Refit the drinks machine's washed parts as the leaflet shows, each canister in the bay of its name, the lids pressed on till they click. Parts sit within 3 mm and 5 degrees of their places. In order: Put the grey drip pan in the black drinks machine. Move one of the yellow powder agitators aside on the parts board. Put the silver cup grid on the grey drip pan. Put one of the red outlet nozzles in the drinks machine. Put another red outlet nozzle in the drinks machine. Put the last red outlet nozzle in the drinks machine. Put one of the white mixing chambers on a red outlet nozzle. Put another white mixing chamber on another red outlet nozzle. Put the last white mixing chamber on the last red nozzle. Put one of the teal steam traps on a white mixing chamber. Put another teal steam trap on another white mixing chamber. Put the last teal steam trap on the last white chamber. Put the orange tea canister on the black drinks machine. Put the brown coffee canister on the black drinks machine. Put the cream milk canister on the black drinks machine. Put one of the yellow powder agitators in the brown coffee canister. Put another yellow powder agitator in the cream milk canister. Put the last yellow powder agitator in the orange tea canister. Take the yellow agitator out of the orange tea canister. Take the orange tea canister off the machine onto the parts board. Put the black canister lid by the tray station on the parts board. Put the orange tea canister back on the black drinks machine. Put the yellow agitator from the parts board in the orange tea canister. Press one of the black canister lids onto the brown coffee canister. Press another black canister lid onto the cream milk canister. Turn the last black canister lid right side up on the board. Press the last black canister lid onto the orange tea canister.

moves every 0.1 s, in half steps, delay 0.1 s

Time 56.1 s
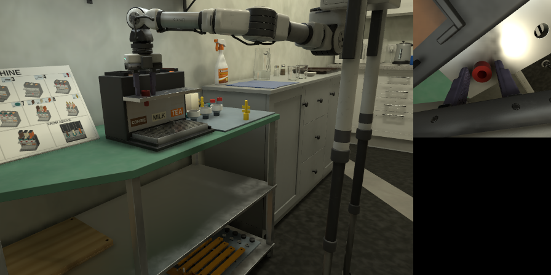C516 R448533501498600501587501549040e537484485

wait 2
R500480500
R503462505
R521454529500498500500
R545460555500496500503
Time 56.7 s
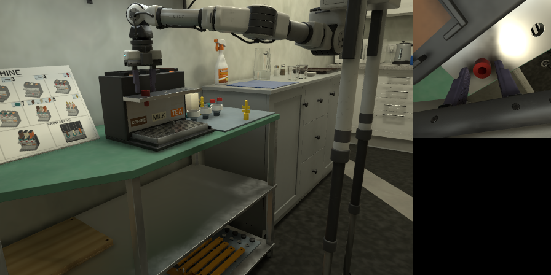C516 R448528502498600500587501549040e537480484

R561470576500494500500
R568482585500494500500
R570490592502494499500
R572496592501494497500
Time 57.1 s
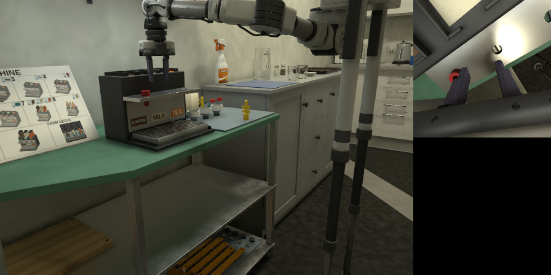C516 R461523518498600500585502552043e543477479

R572500592501494497500
R572502592501494497500
R571506593502492499500
R570512596502492499500
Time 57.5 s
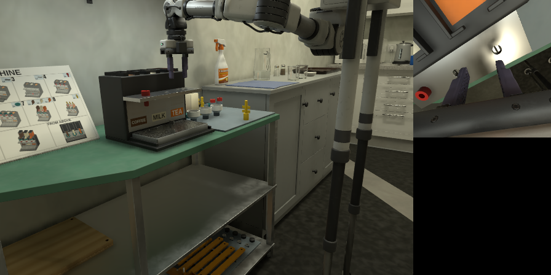C516 R475523537499600500583501556043e544475479

R565520596502492499500
R559524598501492497500e473508526
R551526600499490498500
R542526605500490500500
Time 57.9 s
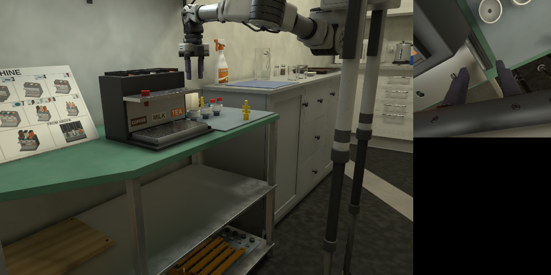C516 R487526555499600500580501560043e540475482

R535526607500490500500
R528526608501490497500
R522526609501490497500
R520528610500490500500
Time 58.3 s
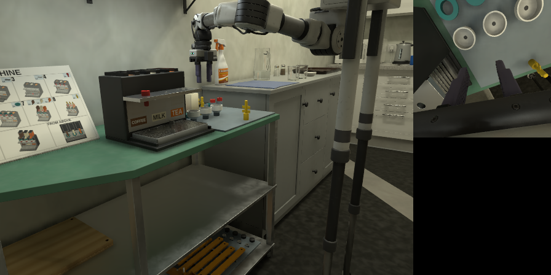C516 R495533580500600500574500567043e529476500

R518532609500490500500
R515532609500492500500
R513534610500492500500
R513534610500492500500
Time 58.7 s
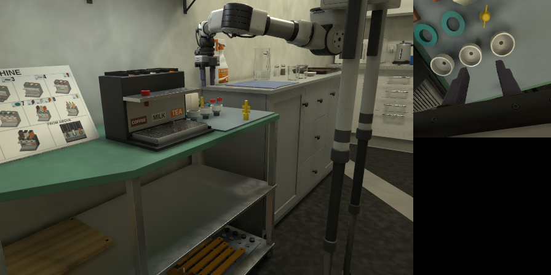C516 R498539603500600499570500572043e521478520

R513534610500492500500
R512536608501492502500
R510536609503492501500
R509536607503492501500
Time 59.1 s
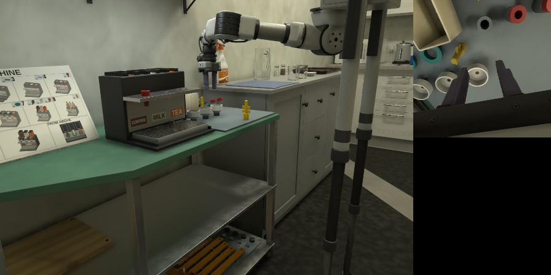C516 R501546626500600499565501576043e518482541

R510530591500492500500
R506522568
R503512537501498502500
hold
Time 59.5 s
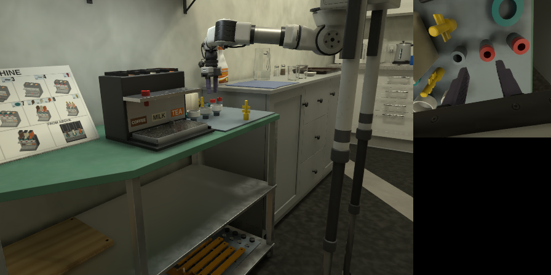C516 R502552643501600499562500579043e519486557

hold
hold
hold
hold
R500522500
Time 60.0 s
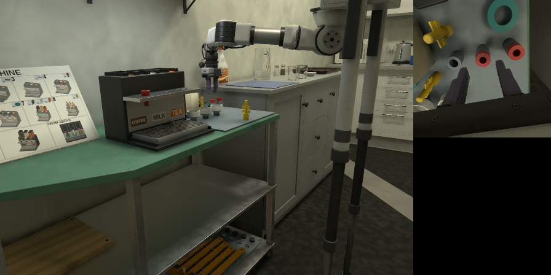C516 R502552644500600500562500579043e519486556

R501544502
R501554502
R501548502
R500530500
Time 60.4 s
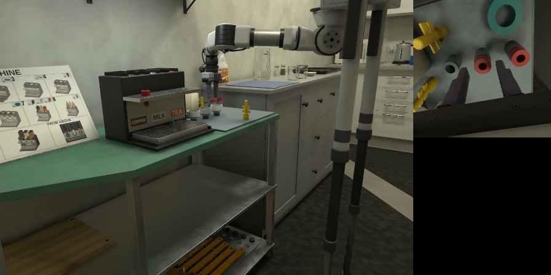C516 R502561644500600500562500579043e518490557

hold
hold
R500498500500500500460
R500500500500500500460
R500500500500500500460
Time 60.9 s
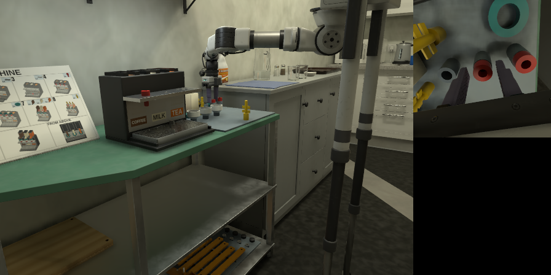C516 R502563644500600500562500579043e518491557

hold
R500500500500500500464
hold
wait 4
R500480500
